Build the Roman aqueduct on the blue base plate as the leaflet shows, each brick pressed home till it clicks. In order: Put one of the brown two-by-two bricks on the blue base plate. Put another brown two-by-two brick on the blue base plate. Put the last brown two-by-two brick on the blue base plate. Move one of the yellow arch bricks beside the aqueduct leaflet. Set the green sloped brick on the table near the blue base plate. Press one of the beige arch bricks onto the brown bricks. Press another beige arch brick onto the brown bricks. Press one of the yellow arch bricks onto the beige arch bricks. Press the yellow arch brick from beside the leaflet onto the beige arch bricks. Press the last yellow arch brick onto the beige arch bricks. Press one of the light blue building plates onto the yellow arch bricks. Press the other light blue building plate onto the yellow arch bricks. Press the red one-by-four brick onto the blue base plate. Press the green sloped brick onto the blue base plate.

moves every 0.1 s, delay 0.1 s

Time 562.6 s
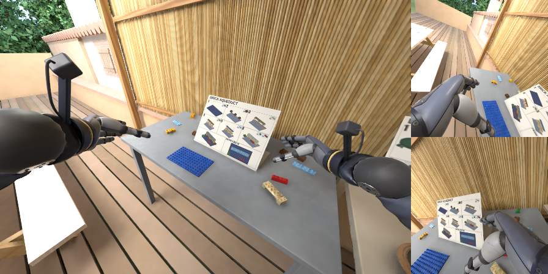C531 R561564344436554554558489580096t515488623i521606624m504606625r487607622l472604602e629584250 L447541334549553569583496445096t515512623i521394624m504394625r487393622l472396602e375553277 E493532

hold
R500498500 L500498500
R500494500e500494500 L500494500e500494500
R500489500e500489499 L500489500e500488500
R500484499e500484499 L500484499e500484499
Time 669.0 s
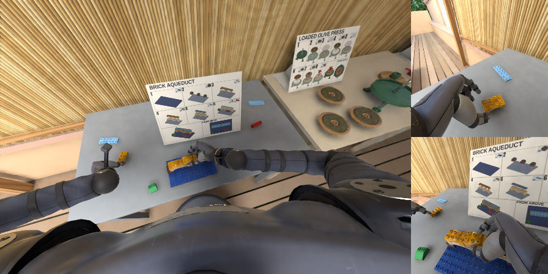C559 R481639309433572479470500596016t516525624i516566625m506545562r490543556l478541551e601599288 L395645306502586552600500497030t515484624i515422625m506456574r490460566l478461560e363571238 E492560

hold
hold
R499502500
R499504500
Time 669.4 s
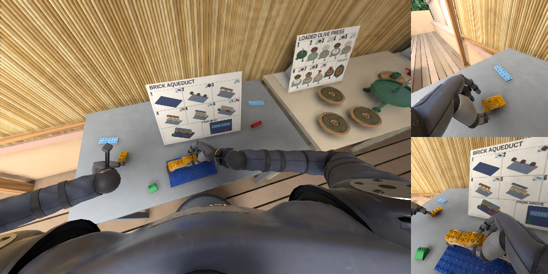C559 R481639309433572479470500596016t516525624i516566625m506545562r490543556l478541551e601599288 L395645306501586552600500498030t515484624i515422625m506456574r490460566l478461560e363571238 E492560

R499504500
R499504500
hold
hold
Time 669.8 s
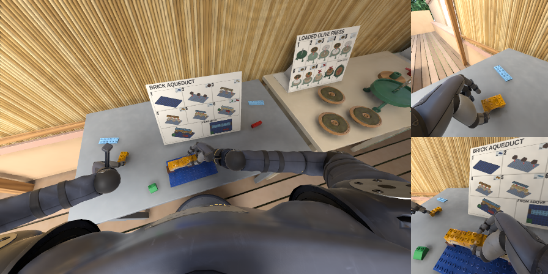C559 R480641309433572479470500596016t516525624i516566625m506545562r490543556l478541551e600600287 L395645306501586552600500498030t515484624i515422625m506456574r490460566l478461560e363571238 E492560

R500502500500500499500 L500504509
R500504500 L500509518
L500513520
Rt500513497i501487497 L500514515t500496500i500504500
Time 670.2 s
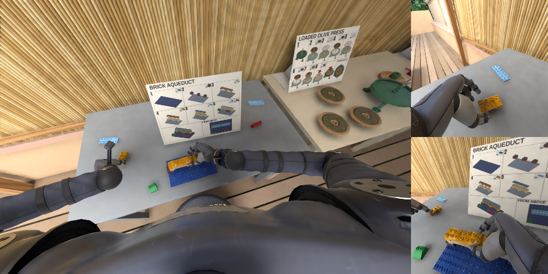C559 R480641309434572479470500595016t516525624i516566625m506545562r490543556l478541551e600600288 L395647310501586552600500498030t515484624i515422625m506456574r490460566l478461560e364574240 E492560

R500501499t499505499i500496499 L500511508t500495500i500505500
R500499499t500499500i500501500 L500507502t500495500
Rt500498500i501502500e500497504 L500504500t500496500i500505500
R500500500t500496500i500503500 Lt500496500i500505500
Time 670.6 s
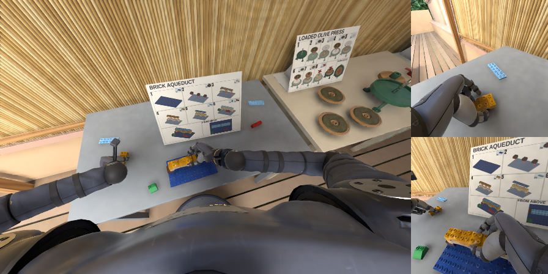C559 R480641309434572479470500595017t516524624i515568626m506545562r490543556l478541551e600600287 L395652314501586552600500498024t515480624i515426625m506456574r490460566l478461560e366578243 E492560

Rt500496500i500503500 Lt500496500
R500498500t500495500i500505500m500499505r500498503l500500503 Lt500496500i500505500
R500489500t500498500i500504500m500498507r500499503l500499503 Lt500496500i500505500
R501482498t499499500i499503500m500499508r500498506l501498506 Lt499500500i500501500
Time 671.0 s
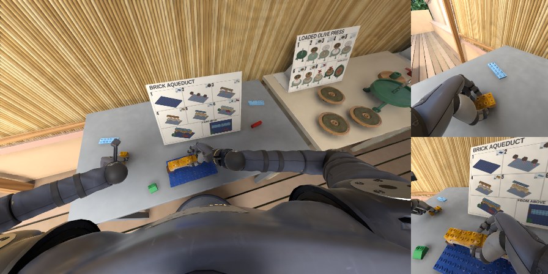C559 R480641309434572479470500596023t516520624i516572626m506545563r490543556l478541551e600600288 L395652314501586552600500498017t515476624i516431625m506456574r490460566l478461560e366578243 E492560

R504486487m500500506r500499503l500499504 Lt500493498i500506498m500500499r500500499l500500499
R507495478m500500505l500500503 Lt501487496i501512496m500500497r500500497l501500497
R505504483m500500502r500500502l500500502 Lt502483495i502516495
R502510494m500500502 Lm500500497r500500497l501499497
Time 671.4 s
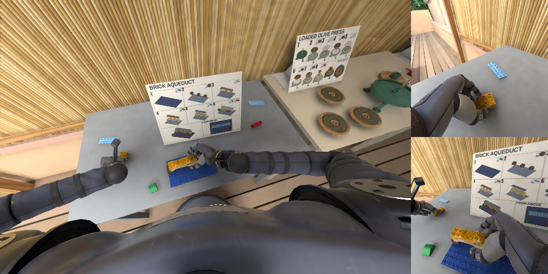C559 R482635303434572479470500596025t515519624i515575626m506543572r490541561l478540557e602599286 L395652314501586551600500498015t515475624i515433625m506456573r490460565l478461559e366578243 E492560

R500515500r500500502 Lt501484496m500500497r500500497l501499497
R500516501r500500502l501500501 Li502516496m500500497r500500497
R500514499r500500502 Lm500500497r500500497l500500498
hold
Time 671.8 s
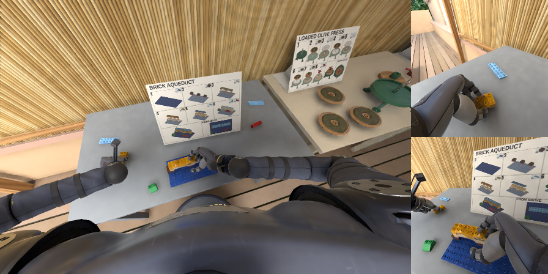C559 R482639302433572480470499595024t515519624i516573625m506543574r490541564l478540558e602601283 L395652314501586552600500498014t515474624i515433625m507456569r490460561l479460555e366578243 E492560

Rr500499501 Lm500500497r500499497l500500498
Ri497503500r500499501
Lm500500497l500499498
Ri496504500
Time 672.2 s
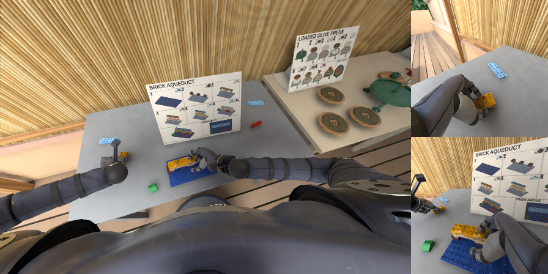C559 R482639303432571481470497595024t515519624i517572625m506543574r490540566l479540559e602601283 L395652314501586552600500498014t515474624i515433625m507456565r490459558l479460552e366578243 E492560

R500506499i496504501 L500495501500502500500m500499498r499499499l500499499
R500498499i496504501e499496509 L499487501500505500500
R501488500i496504501 L501479501500508500500
R503477503 L506473500500512500500r500498499l500499499
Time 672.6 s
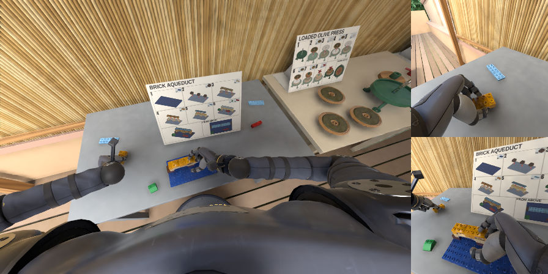C559 R483638302434572480471499596026t515519624i514576626m506543574r490540566l479540559e603600284 L395648314504586551600500492015t515474624i515433625m507455563r490458557l478459551e365575242 E492560

R512474508500500499500t500498500i501501500 L518472500500515500500
R524479518501501497500 L533477500500516500500
R534484526501501495500i501499499 L544485501500517500500
R539489529501501495500i501499500e528459503 L548491501499517500500e507513514
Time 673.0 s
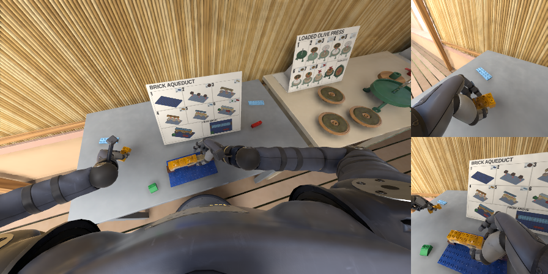C559 R490628308436574481472500596028t515517624i514577626m506543574r490540566l479540559e607593288 L406637314515586549595500470015t515474624i515433625m507455563r490457556l478458550e362569239 E492560

R540493531501502495500e527458498 L550494501499516500500e508519518
R540495531501502495500 L550494502500516500500e511521519
R541495530501502495500 L551496501501516500500e513522520
R541495531501502494500 L551496503501517500500
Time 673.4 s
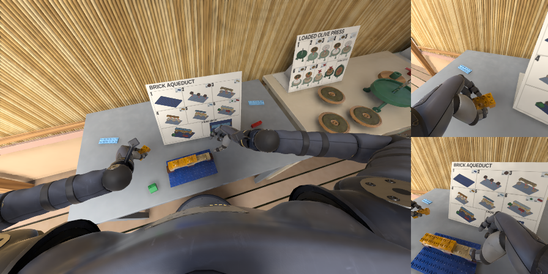C559 R508625322442580484474500597028t515517624i515577626m506543574r490540566l479540559e619575287 L429635314527586543585500447015t515474624i515433625m507455563r490457556l478458550e366577246 E492560

R540495532502502494500 L551496503500518499500
R539494532502503494500 L550496503500517499500
R538494532501504493500 L550496503501517499500e520518526
R538494533502504492500 L551496501501517499500e521515528
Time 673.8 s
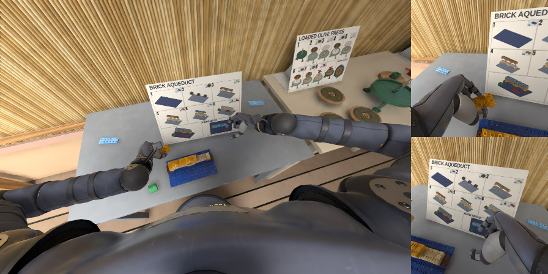C559 R524623334448584488477500597028t515517624i515577626m506543574r490540566l479540559e626562282 L449633315536586536570500429015t515474624i515433625m507455563r490457556l478458550e374587255 E492560

R537494534502505491500 L551496500500516500500
R536493535502506490500 L551496499500516500500
R535493536501506490500 L550497497500515500500e529514526
R534494537501505490500 L550498496500515500500e531512527
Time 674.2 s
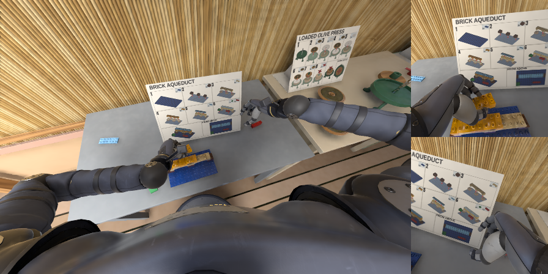C559 R543620352460592494486500599028t515517624i515577626m506543574r490540566l479540559e627557281 L476631315545586525548500412015t515474624i515433625m507455563r490457556l478458550e385595268 E492560

R532497538501504491500 L545504497500513500500e528511520
R531500540501504492500 L535512498500510499500e522510512
R530501541501503493500 L522516498500507499500e513508504
R529502541501502493500 L509516499e505505498
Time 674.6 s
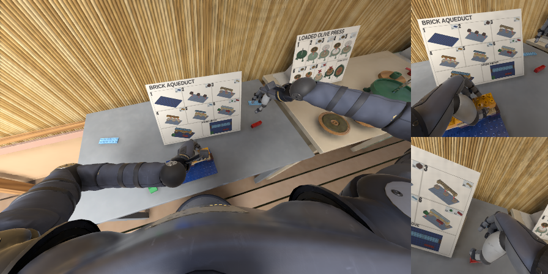C559 R558619369472596497492501600028t515517624i515577626m506543574r490540566l479540559e626556285 L494634313549586516531500405015t515474624i515433625m507455563r490457556l478458550e397600277 E492560

R529504541501502493500 L501512500
R529505542501501494500
R528506542501501495500 L499501499
R528506543501501495500
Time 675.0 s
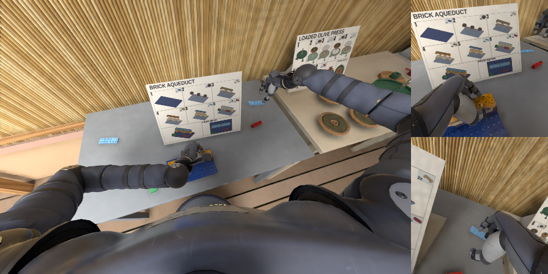C559 R572621388481598498494501600028t515517624i515577626m506543574r490540566l479540559e621558293 L495639313549585516530500405015t515474624i515433625m507455563r490457556l478458550e398601276 E492560

R526506540501500495500e480503525
R522505534501500495500
R518503527501501496500 Lt500484496i503516495
R512503518501501497500
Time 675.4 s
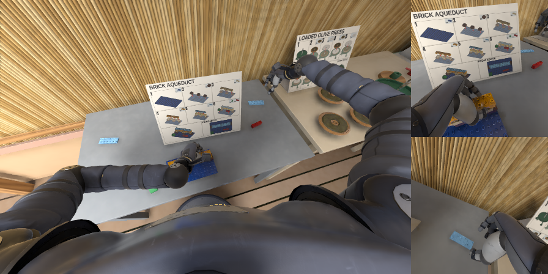C559 R583624404488599498494501600028t515517624i515577626m506543574r490540566l479540559e612560304 L495639313549585516530500405015t515474624i515433625m507455563r490457556l478458550e398601276 E492560

R507501511 L500500500
R503500504
hold
hold
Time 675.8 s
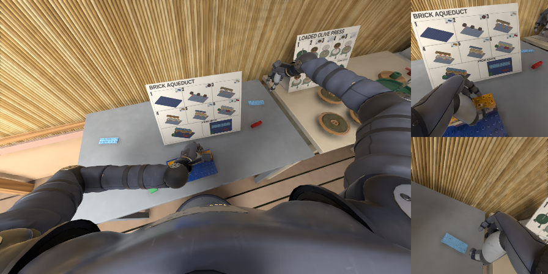C559 R586624408489599499495500600028t515517624i515577626m506543574r490540566l479540559e608561308 L495639313549585516530500405015t514474624i516433625m507455563r490457556l478458550e398601276 E492560

R500500500
hold
L498502500500498500500
L496504500500497500500
L497504500t503484496
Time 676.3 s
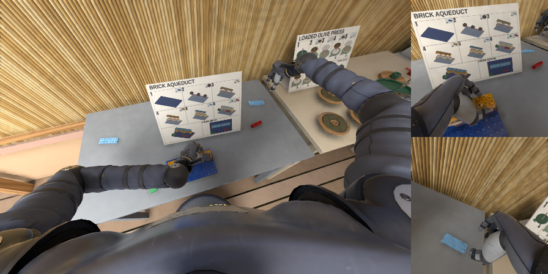C559 R586624408490599499495500600028t515517624i515577626m506543574r490540566l479540559e608561308 L494639313549586516531500405015t514474624i516433625m507455563r490457556l478458550e398602275 E492560

L498504500
hold
L500501500
hold
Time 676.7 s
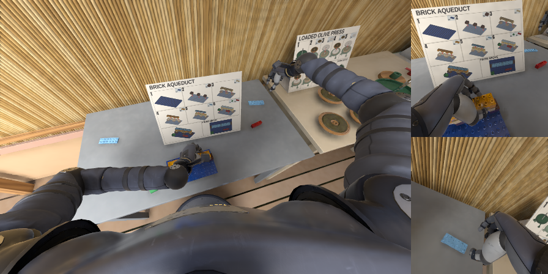C559 R586624409490599499495500600028t515517624i515577626m506543574r490540566l479540559e608561308 L494640313549585517532500405015t515475624i516434625m507455563r490457556l478458550e398602274 E492560

hold
L500502500
L500503500
L500503500
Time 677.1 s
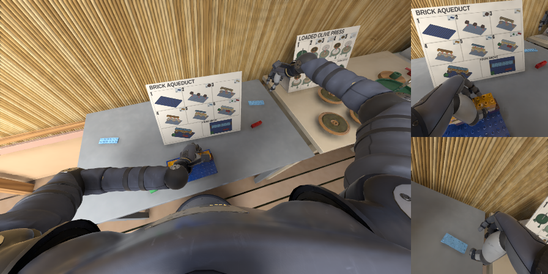C559 R586624409490599499495500600028t515517624i515577626m506543574r490540566l479540559e608561308 L494641313549585517533500405015t515475624i516434625m507455563r490457556l478458550e398602274 E492560

Lt501487497i501511497
L500501500t500496499i500504499
L500499500t500501500i500499500
Lt500502500i500498500
Lt500503500i500497500
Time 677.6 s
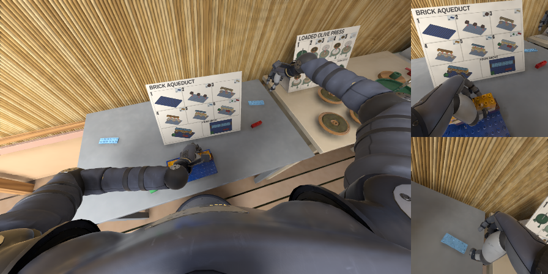C559 R586624409489599499495500600028t515517624i515577626m506543574r490540566l479540559e608561308 L494641313549585517532500405017t515476624i515432625m507455563r490457556l478458550e398602274 E492560

L500499500t500504500i500496500
L500498500
L500489500m500501505r500501502l500501501
L501482498i500498500m500501506r500502506l501502505e501496506
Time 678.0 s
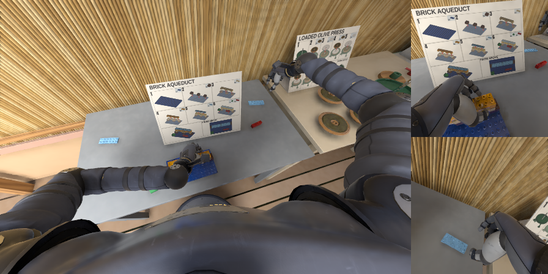C559 R586624409490599499495500600028t515517624i515577626m506543574r490540566l479540559e608561308 L494640313549586517533500405023t515480624i516428625m507455563r490457556l478458550e398602274 E492560

L504486487m500500506r500502504l500502504e504501503
L507495477m500500506r500503504l501501506e508508497
L506504482m500500505r500502504e506508495
L502510494l501501504
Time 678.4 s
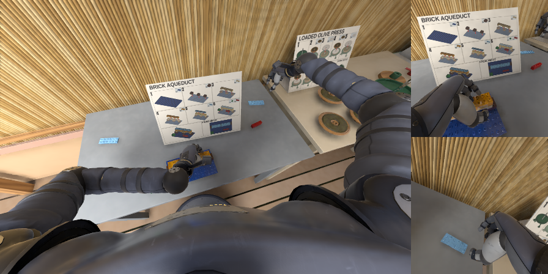C559 R586624408490599499495500600028t515517624i515577626m506543574r490540566l479540559e608561308 L495635309549585517532500405024t515480624i515426625m507456569r490459560l478460555e400603275 E492560

L500515500l500500502
L500516500m500500501r500499502l500500501
L499513499499500500500i499499501
L500511498i498497501
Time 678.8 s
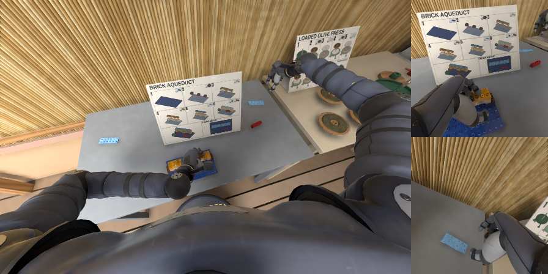C559 R586624409490599499495500600028t515517624i515577626m506543574r490540566l479540559e608561308 L496639307549585519533502406023t515480624i516428624m507456574r490461565l479461559e400605273 E492560

hold
Li497496501
hold
Rt500497501i499505501 Li497495501
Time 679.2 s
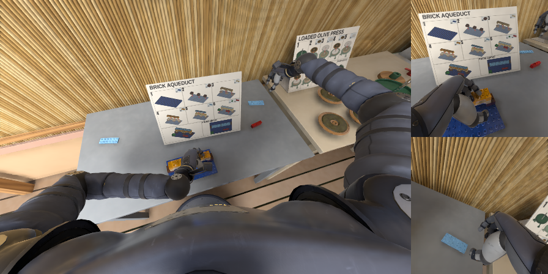C559 R586624409490599499495500600028t515517624i515577626m506543574r490540566l479540559e608561308 L496639307550585520533503406023t515480624i516428625m507456574r490460566l479461559e400605273 E492560

Rt500488501i499514501 Li496495501
Rt500479500i500522499
Rt501476498i501522497 Li496494501
Rt500482497i501515497
Rt500491498 Li496494502
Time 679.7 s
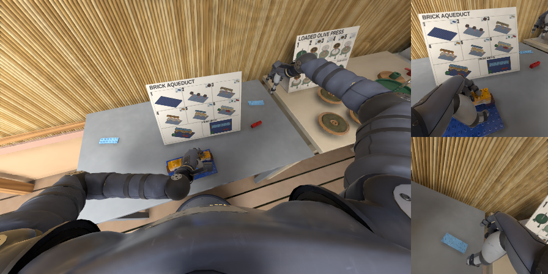C559 R586624409489599500495500600059t515497625i515599625m506543574r490540566l479540559e608561308 L496639307550584520533503406023t515480624i516427625m507456574r490460566l479461559e400605273 E492560

Li496494502
Rt500499500 Li496493501
R500502502t500509501i500496501 L499511500
R500508502t500516501i500488502 L499505500
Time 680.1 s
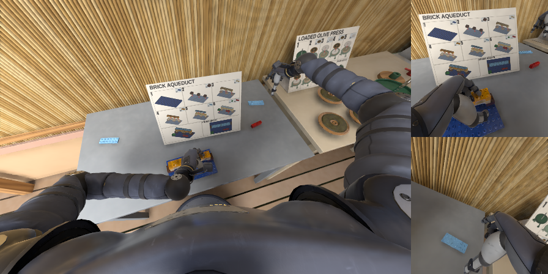C559 R586624409489599500495500600072t515488623i515606624m506543574r490540566l479540559e608561308 L496638307550584520533503406024t515480624i515427626m507456574r490460566l479461559e400605273 E492560

R500515501t500515499i500489501 L499496500
R500523501t500511494i500487495 L497484501i497494500e499494509
R499528500t501511487i500488490 L492474502t500503500i499496499e495489511
R499533499t501510485i501487483 L478478506499501501500i501501499e478481503
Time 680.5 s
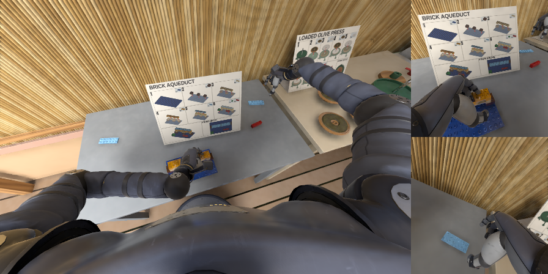C559 R586629408489599499495500600050t515504623i515594625m506543574r490540566l479540559e607564308 L495637306549585518533501405027t515480624i513421626m507456574r490460566l479461559e400604274 E492560

R500536499t500504491i501490487 L463488510499503503500i502503499e461471492
R499533500t500505494i500497493 L453496512499504503500i502503500e453464483
R499528500t499501500i499501501 L450501512499504503500e452462476
R500521499t500505498i500498499m500500499r500500499 L450503512499503503500e457462472
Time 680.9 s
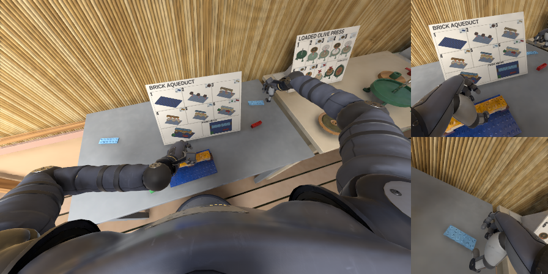C559 R586644408489599499495500600031t516514609i516577608m506543574r490540566l479540559e601571310 L483629309547587515530500405029t515483624i514422625m507456574r490460566l479461559e385592272 E492560

R501513500t500499500i500500499m500501500r500501500 L450503513499503503500e462460470
R501507500t500502499i500497498m500500499r500500499 L450504513499504503500e468461469
Rt500500499i500499500m500500501r500500501 L450505512499504503500e474464469
Ri500499500 L449505512499503503500e480467470
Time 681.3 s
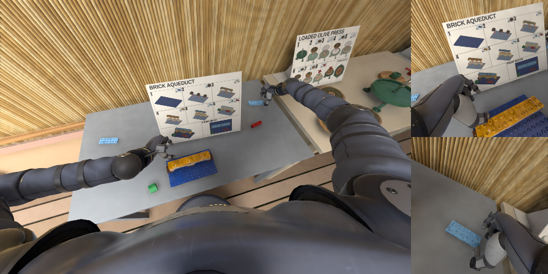C559 R586652408489599499495500600028t516517607i516577607m506544574r490540566l479540559e598575311 L458630316543589511524500403029t515483624i515423625m507456574r490460566l479461559e368575259 E492560

L449504513499503503500
L450504513499504503500
L450504512500504503500
L450504513500503504500
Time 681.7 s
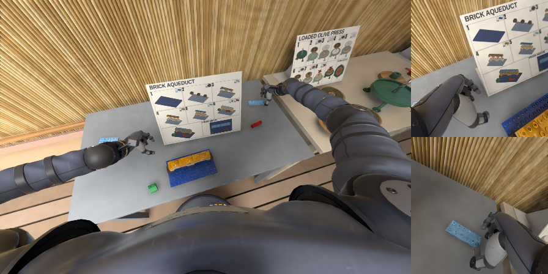C559 R586652409489599499495500600027t516518606i516576607m506544575r490540566l479540559e598575311 L435633321540592507518499402029t515483624i515423625m507456574r490460566l479461559e361562246 E492560

L450505513500503504500
L450505512499503503500
L450504512499503503500
L450504513500504503500
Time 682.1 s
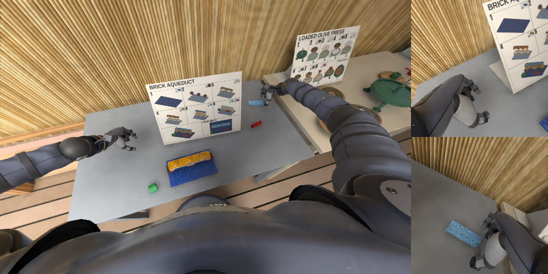C559 R586652409489599499495500600027t516518606i516576607m506544575r490540566l479540559e598575311 L413635327535593504514500401029t515483624i515423625m507456574r490460566l479461559e359555240 E492560

L450505513500504504500
L450504512500504504500
L450504512500504504500
L450504513500503504500
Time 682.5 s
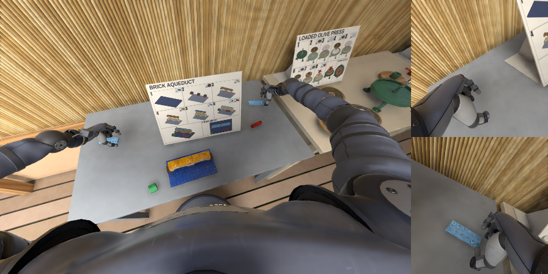C559 R586652408490599499495500600027t516518606i516576607m506544575r490540566l479540559e598575311 L390637332531595502508500400029t515483624i515423625m507456574r490460566l479461559e359553239 E492560

L452505512499503503500e501502513
L457504510500504503500e502504512
L464502509501503503500
L474504506500502502500
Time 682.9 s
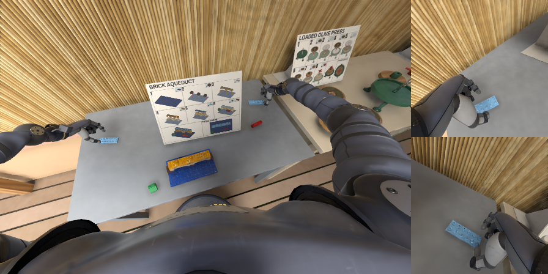C559 R586652408490599499495500600027t516518606i516576607m506544575r490540566l479540559e598574311 L369638338526597501503500400029t515483624i515423625m507456574r490460566l479461559e359554244 E492560

L483502505
L492500502500501501500
hold
hold
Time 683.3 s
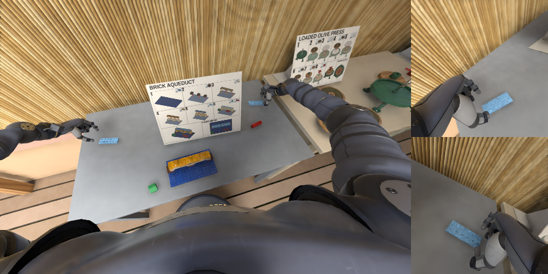C559 R586652408490599499495500600027t516518606i516576607m506544575r490540566l479540559e598575311 L360639340525597500501500400029t515483624i515423625m507456574r490460566l479461559e360557247 E492560

hold
hold
R491503499
R482508499500501500500
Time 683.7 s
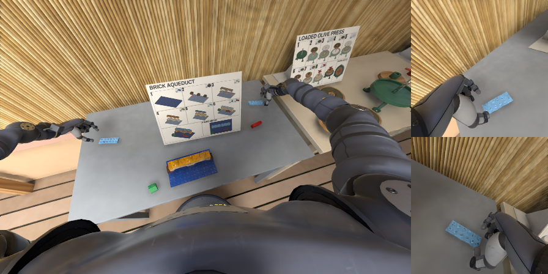C559 R586652409490599499495500600027t516518606i516576607m506544575r490540566l479540559e598575311 L360639340524597500500500400029t515483624i515423625m507456574r490460566l479461559e360557247 E492560

R481512499
R485515499t501504500i501496500
R492512500t501505500i501495500
R498507500 L500500500
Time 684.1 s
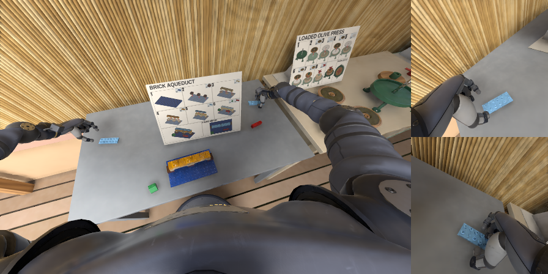C559 R578658408490599499496500600024t516520606i517574607m506544575r490540566l479540559e595577312 L360639340524597500500500400029t515483624i515423625m507456574r490460566l479461559e360557247 E492560

R500503499i500495500
Rt500501500i500495500
R501500500t500501500i500495500
Rt501503500i501495500
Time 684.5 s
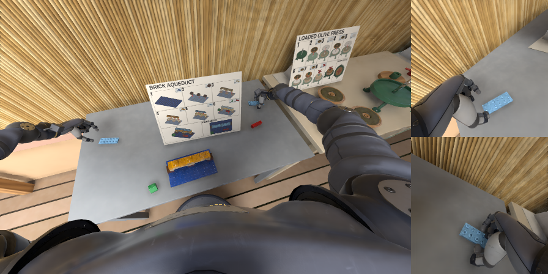C559 R578659408489599499496500600018t517523607i517568608m506544575r490540566l479540559e594578312 L360639340524597500500500400029t515483624i515423625m507456574r490460566l479461559e360557247 E492560

Rt500501500i500499500m500500499
Rt500504498i500497498m500500498r500500498l500500499
Rt500507498i501494497m500500497r500500497l500500497
Ri501493497m500500497
Rt500507498i501491497m500500497r500500497
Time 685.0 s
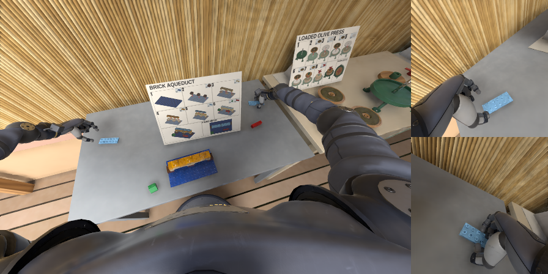C559 R578659408489599499496500600016t517525606i517567608m506544573r490540565l479540558e594578312 L360639340524597500500500400029t515483624i515423625m507456574r490460566l479461559e360557247 E492560

Rm500500497r500500497l501501498 Lt500503501i500496501
Rm500500497r500500497l501501498 Lt500512502i500487501
Ri502491496m500500497r500500497l500501498 Lt500521501i500478500
Lt500524498i500477497
